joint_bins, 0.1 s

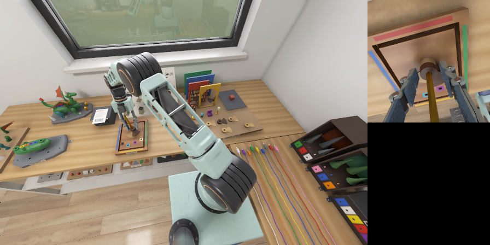R joints -34 59 2 66 9 71 32, 454 368 844, -33 0 -95, 0 -100 0, 43. Torso joints 354. Base. Head -10 55. Camera -9 123 1479, 56 -10 -82, -17 -99 0

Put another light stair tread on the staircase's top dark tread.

128 128 128 128 128 128 128 82 128 128 128 128 128 128
